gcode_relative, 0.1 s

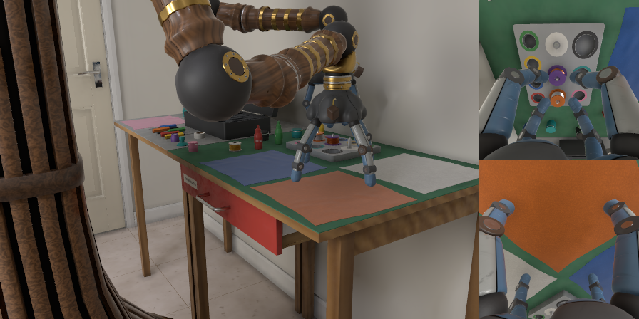R 513 -287 858, 0 0 -100, 0 100 0, 195, tips 0 -110 179, 109 0 179, 0 109 179, -109 0 179. L 712 -43 915, 1 0 -100, -71 -71 0, 60, tips 0 40 179, 40 1 179, 0 -39 179, -39 0 179. Base. Camera -126 -1003 1134, 46 85 -26, 87 -48 -3

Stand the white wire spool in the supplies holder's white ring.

T2 G91 G1 X-12.7 Y9.7 Z5.3 A0.1 B0.1 C-0.8 S59.5
